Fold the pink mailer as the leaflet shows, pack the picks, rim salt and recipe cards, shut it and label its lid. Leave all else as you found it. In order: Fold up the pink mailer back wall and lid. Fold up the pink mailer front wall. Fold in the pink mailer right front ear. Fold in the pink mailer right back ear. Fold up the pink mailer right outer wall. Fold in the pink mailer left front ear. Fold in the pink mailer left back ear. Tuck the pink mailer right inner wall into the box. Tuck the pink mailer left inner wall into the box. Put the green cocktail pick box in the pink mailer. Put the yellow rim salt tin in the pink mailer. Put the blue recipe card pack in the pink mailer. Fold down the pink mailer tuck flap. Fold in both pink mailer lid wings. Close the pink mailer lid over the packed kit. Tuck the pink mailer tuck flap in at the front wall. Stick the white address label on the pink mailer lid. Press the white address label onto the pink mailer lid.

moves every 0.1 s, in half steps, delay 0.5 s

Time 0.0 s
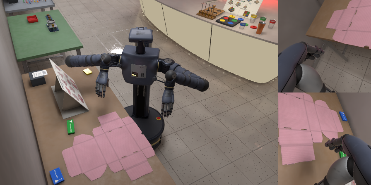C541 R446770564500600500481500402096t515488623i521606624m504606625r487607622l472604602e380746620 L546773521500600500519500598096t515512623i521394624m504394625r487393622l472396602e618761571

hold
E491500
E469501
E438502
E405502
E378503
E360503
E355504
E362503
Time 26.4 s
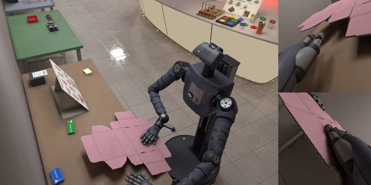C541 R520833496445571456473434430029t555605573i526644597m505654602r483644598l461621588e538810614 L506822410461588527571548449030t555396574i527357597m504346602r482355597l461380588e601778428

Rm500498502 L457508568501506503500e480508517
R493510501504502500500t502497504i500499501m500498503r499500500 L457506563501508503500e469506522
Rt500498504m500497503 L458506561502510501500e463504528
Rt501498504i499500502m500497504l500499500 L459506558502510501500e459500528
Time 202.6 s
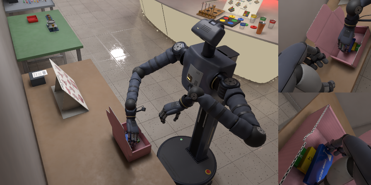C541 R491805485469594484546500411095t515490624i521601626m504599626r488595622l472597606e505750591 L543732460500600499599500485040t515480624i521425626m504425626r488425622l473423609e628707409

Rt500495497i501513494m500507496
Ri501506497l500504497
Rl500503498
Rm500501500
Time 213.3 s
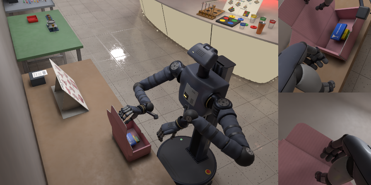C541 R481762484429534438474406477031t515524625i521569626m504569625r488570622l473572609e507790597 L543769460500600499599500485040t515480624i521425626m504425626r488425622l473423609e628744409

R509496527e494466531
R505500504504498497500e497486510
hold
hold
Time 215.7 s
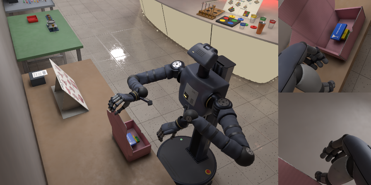C541 R469736477435549442464413468030t515524625i521569626m504569625r488570622l473572609e496766586 L543769460500600499599500485040t515480624i521425626m504425626r488425622l473423609e628744409

R496500500497500501500t500498500
R496502500496500503500
R503504504496500505500
R514506509495500506500
R519508511494500508500t500497501
R521510512494500508500t500496501
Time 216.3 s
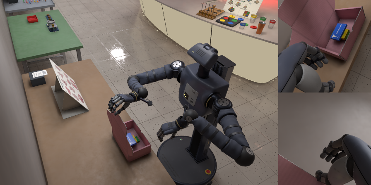C541 R469736476434548442464412468029t515525624i521569626m504569625r488570622l473572609e496766586 L543769460500600499599500485040t515480624i521425626m504425626r488425622l473423609e628744409

R523514513494500508500t500494502e506522514
R524518514491500509500e508526515
R526522515491500509500t499491502
R523522513491500509500t499488502
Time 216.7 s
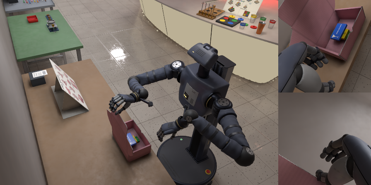C541 R471736478432543440468410472027t515527623i521569626m504569625r488570622l473572609e497769587 L543769460500600499599500485040t515480624i521425626m504425626r488425622l473423609e628744409

R513518506t499486502
R500516500499500502500t499484502
Rt499483501
Rt499481501
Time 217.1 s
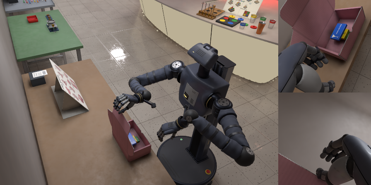C541 R477737481430534437474406477023t515532624i521569626m504569625r488570622l473572609e498774590 L543769460500600499599500485040t515480624i521425626m504425626r488425622l473423609e628744409

R495512497t499480501
Rt499479501
Rt499480501
Rt499480501
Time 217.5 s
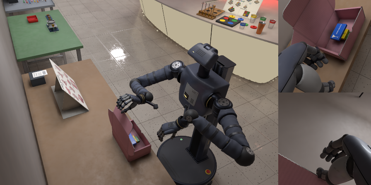C541 R479738482429530436477405480023t515531624i521569626m504569625r488570622l473572609e499777591 L543769460500600499599500485040t515480624i521425626m504425626r488425622l473423609e628744409

hold
hold
hold
Rt498491501
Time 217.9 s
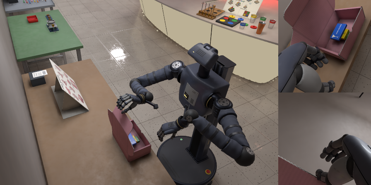C541 R480738482429530437477405480029t516525624i521569626m504569625r488570622l473572609e499777591 L543769460500600499599500485040t515480624i521425626m504425626r488425622l473423609e628744409

Rt498494501
Rt498496501
Rt498498500
Rt498498500
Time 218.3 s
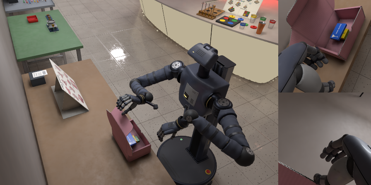C541 R479739482429531437477405479037t516517625i521569626m504569625r488570622l473572609e500777591 L543769460500600499599500485040t515480624i521425626m504425626r488425622l473423609e628744409

Rt498499500
Rt498498500
R496508500t498498499
R497514501504500497500t498498499
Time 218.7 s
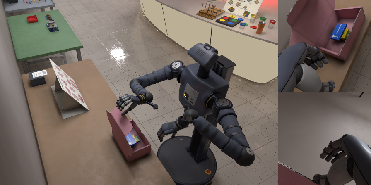C541 R479739482429531437477405479036t515518626i521569626m504569625r488570622l473572609e500777591 L543769460500600499599500485040t515480624i521425626m504425626r488425622l473423609e628744409

R499520502505500494500
R503524504505500494500
R505528504
R506534505499500502500t498492501
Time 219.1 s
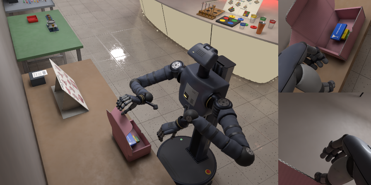C541 R479739482429531437477405480031t515523625i521569626m504569625r488570622l473572609e500777591 L543769460500600499599500485040t515480624i521425626m504425626r488425622l473423609e628744409

R508536506496500505500t498491501e513524515
R510536507494500508500t498491501
R509536509490500511500t498491501
R506542505491500509500
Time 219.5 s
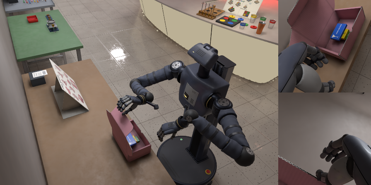C541 R481743483430535437474406477027t515527624i521569626m504569625r488570622l473572609e500778592 L543769460500600499599500485040t515480624i521425626m504425626r488425622l473423609e628744409

R501544503495500506500t499494501
R496544500499500502500
R490544497504500497500t500497501e505510507
R486542493509500491500e498500504
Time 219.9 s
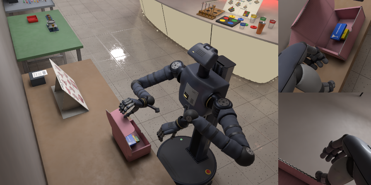C541 R483749484429528436479404481031t515523624i521569626m504569625r488570622l473572609e503784595 L543769460500600499599500485040t515480624i521425626m504425626r488425622l473423609e628744409

R483538490513500486500t499497500e496494498
R487524494
R495512497
Rt500493501
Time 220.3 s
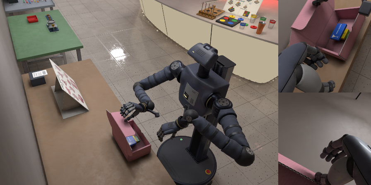C541 R483757484428526435481403483032t515523625i521569626m504569625r488570622l473572609e506789597 L543769460500600499599500485040t515480624i521425626m504425626r488425622l473423609e628744409

hold
Rt500493501
Rt500493501
hold
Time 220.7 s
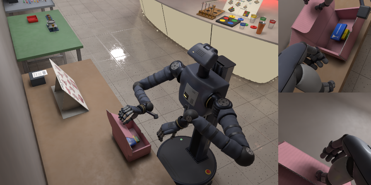C541 R481762483430534437475406477029t514526624i521569626m504569625r488570622l473572609e506789597 L543769460500600499599500485040t515480624i521425626m504425626r488425622l473423609e628744409

Rt501492501
hold
R499500502501500498500
R506486516502500496500
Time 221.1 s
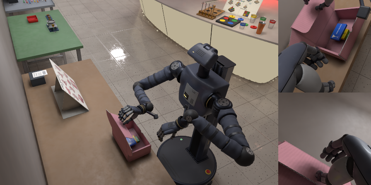C541 R481762483430534437475406477029t514525624i521569626m504569625r488570622l473572609e506789597 L543769460500600499599500485040t515480624i521425626m504425626r488425622l473423609e628744409

R514470536504498495500
R517470553510494489500
R516476563517490484500t499498501e481448566
R517482566521488479500e482434574
R516488559521488479500t499501500e489436570 L500500500
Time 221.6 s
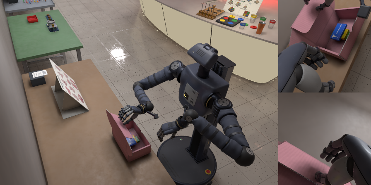C541 R482761485431535437474406477033t516522625i521569626m504569625r488570622l473572609e506788598 L543769460500600499599500485040t515480624i521425626m504425626r488425622l473423609e628744409

R512492535513492486500t500505499
Rt500505499
Rt500504499
hold
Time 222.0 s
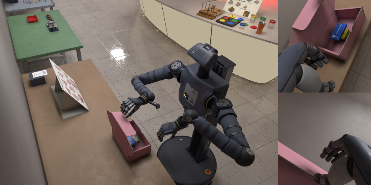C541 R485757495438546437468411467036t516519625i521569626m504569625r488570622l473572609e503782607 L543769460500600499599500485040t515480624i521425626m504425626r488425622l473423609e628744409

R499500502
hold
Re506516496
R501500498e515544487
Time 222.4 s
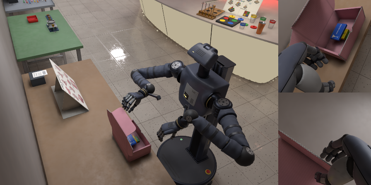C541 R488756502445556438462417458031t515523625i521569626m504569625r488570622l473572609e502773616 L543769460500600499599500485040t515480624i521425626m504425626r488425622l473423609e628744410

Re524564478
Re530572474
Re536572471
Re540570468
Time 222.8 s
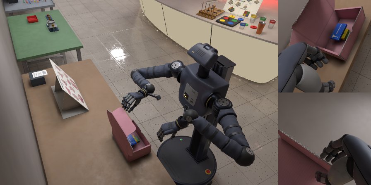C541 R488756502445556439462417458030t515524624i521569626m504569625r488570622l473572609e502774616 L543769460500600499599500485040t515480624i521425626m504425626r488425622l473423609e628744409

Re542568463
Re547568458
Re536548466
hold
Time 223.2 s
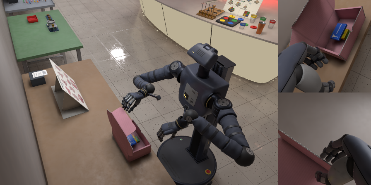C541 R488756502445556438462417458030t515524624i521569626m504569625r488570622l473572609e506785613 L543769460500600499599500485040t515480624i521425626m504425626r488425622l473423609e628744409

hold
hold
R474504532504494497500t500493500i500508500m500507500r500508500l500507500 L467498480503500517500t500508500i500493500m500493500r500492500l500493500
R447508563507490495500t500484500i500516500m500516500r500516500l500516500 L436496458505500531500t500512500i500488500m500488500r500488500l500488500
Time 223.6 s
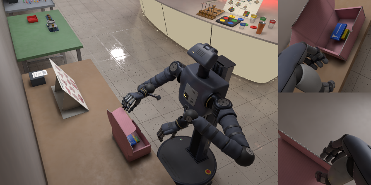C541 R488756502445556438462417458030t515524624i521569626m504569625r488570622l473572609e517801603 L543769460500600499599500485040t515480624i521425626m504425626r488425622l473423609e628744409

R436508578507488495500t500484500i500516500m500516500r500516500l500516500 L422494449505500536500r500489500
R436508578507488495500 L422494449506500538500
R437506576508488493500 L423496448507500541500
R439506571508488493500 L424498446505498540500
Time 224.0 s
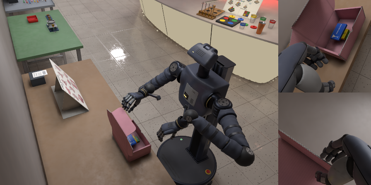C541 R486756504446557438463418457033t515523624i521570626m504571626r488571622l473573609e517800607 L540769458495600500599505485043t515482624i521424626m504424626r488424622l473422610e629745410

R434512555507488495500 L426498447505498540500
R426518533507486495500 L425498448505500540500
R421524498506486496500 L426500447505500540500
R422528465504486497500 L426502447506500538500e472522502
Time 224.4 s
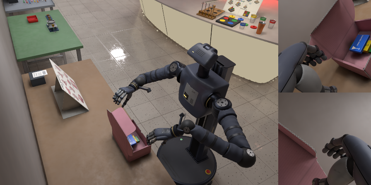C541 R472758520454563437463422449064t515508624i521586626m504586626r488587622l472589609e516786632 L523768448469595505594532486064t515492624i521414626m504414626r488413622l473411609e632749410

R434528444504488497500 L427502458507500532500
R447520439503492499500 L429500473504498524500
R471510444501496498500 L440502496502498514500
R492504452 L453500515
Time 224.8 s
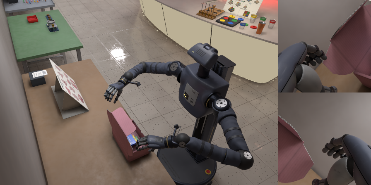C541 R457762527463568437466427441064t515507624i521586626m504587625r488587622l473589609e514770642 L506767437443582508581557488064t515492624i521414626m504413626r488413622l473411609e629754410

R507500461 L470498526
R515500469 L483498527
R521500484500506500500 L500502527500494500500
R525500499500514500500e509522500 L515500520500488500500
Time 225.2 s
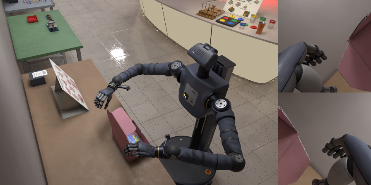C541 R446766515468569436469428438064t515507624i521586626m504587625r488587622l473589609e506770629 L490767431430570511570571490064t515492624i521414626m504413626r488413622l473411609e619759411

R531500506502518501500 L522498519500482500500
R535498506503518499500 L525498523498480499500
R537498502502516496500 L522498528500484496500
R538500496504512495500t505502501 L518498533501488494500t505499501
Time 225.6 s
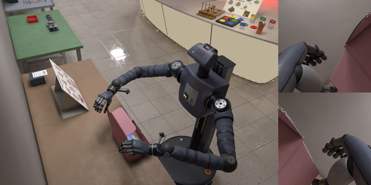C541 R448766509467570436468428438064t515507624i521586626m504587625r488587622l473589609e504773623 L486767437429570509569571491064t515492624i521414626m504413626r488413622l473411609e614764413

R540500486507506495500t507503501 L512500539501494489500e485504504
R540500477511502490500t511505502 L504500546502498486500t511495502e473492500
R533502465519498484500t513506502 L491502547502502477500t512494501
R522504459525496481500t510505501 L480504541502506468500t510495501
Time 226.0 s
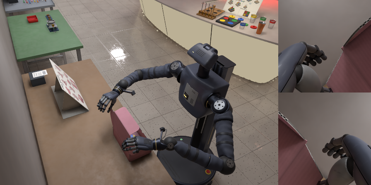C541 R454766511460571442460430442067t510505624i521586626m504587625r488587622l473589609e507780623 L491767440430571500571570500067t509495624i521414626m504413626r488413622l473411609e615773416

R516504457527488482500t507504500 L475506539500514467500t507496500
R520506459523478484500t500505500i501499500m500498500 L480506541498522472500t501496500i501502500m500502500r500506500l500503500
R527506475513470491500t499513499i500494499m500496499 L498506537498528486500t498492500i500505500m500503500r499500500
R537510493501468498500t499519498i500490499m500494499 L515510534501532498500t498488500i500507500m500504500r500505500l500505500
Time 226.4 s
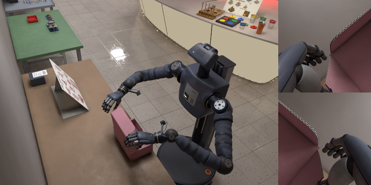C541 R462766508463579450454438436065t514506625i521586626m504587625r488587622l473589609e505779618 L493767448438578498578562501066t514494625i521414626m504413626r488413622l473411609e610772416

R540514510489468504500t500499500i500501500m500502500 L531516528503532508500t500491500i500505500
R541516517482468505500t501494500i500505501 L539520525506532516500i500504500m500503500r500506500l500505500
R541522522480468504500t501490500i500507500 L541524522507532519500t501497500r500505500l500504500
R541530522480468504500t502494500i500503500m500501500 L541530522508532520500t501499500
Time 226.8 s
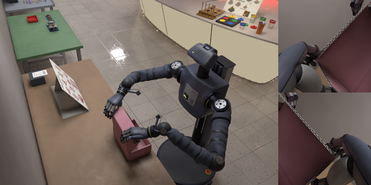C541 R466768500479589460459454421061t515509625i521585626m504585625r488587622l473589609e499773610 L490769456454589505588546489064t516493625i521414625m504415626r487416622l473414610e600766416

R534534521480468504500i500501500 L536536517509532518500t502500500i501501500
R529538518481468502500i500499500 L532538513510532516500t502501500
R522538515483468498500t503501500i500499500 L526540510509534513500m500499500
R519538511486466498500t503502500 L522540510508534511500t502501500
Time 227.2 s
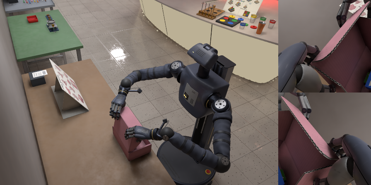C541 R475772503487584447480445419065t513507624i521586626m504586625r488587622l473589609e504776619 L497772462449584520578555470055t514487625i520418625m504418626r487421622l473420610e610768415

R518538509489464499500t502503500 L518540509507536508500
R516536508491466500500t502504500 L514538507507534508500t502501500i499500500
R511522505494478499500 L511524505505522504500
Rt502504500
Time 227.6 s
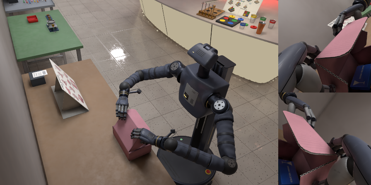C541 R482778506498576435498435424068t514503624i521587626m504586625r488587622l473589609e509781625 L503778465446576535564564459055t514488625i521417625m504419626r487423622l473420610e617772415

R503500499 L502504501t501500500i501501500
Rt501503500 Li501501500
hold
Rt501503501
